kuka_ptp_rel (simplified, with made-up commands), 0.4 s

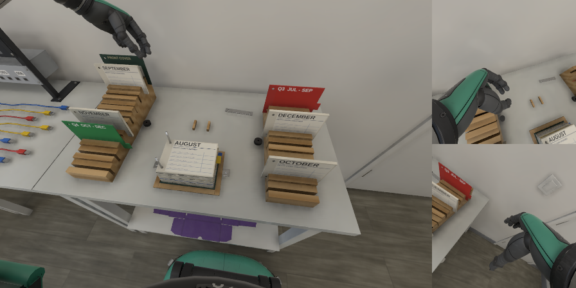R joints 116 105 -84 126 -93 76 -159, 404 -404 258, 1 1 -100, 100 0 1, 96, tips 15 -12 123, 21 106 124, 4 106 125, -13 107 122, -28 104 102. L joints 93 58 -69 76 99 -75 30, 602 286 230, -22 -49 -84, -97 0 26, 18, tips 15 -31 124, 24 -63 126, 7 -63 125, -10 -40 66, -22 -39 60. Torso joints 224. Base. Head 8 45. Camera 143 11 465, 59 10 -80, 14 -99 -2

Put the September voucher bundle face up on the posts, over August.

L: PTP_REL {A1 -8.33, A2 9.46, A3 2.87, A4 6.30, A5 -1.18, A6 18.73, A7 -7.00}
L: GRIP(17.3)
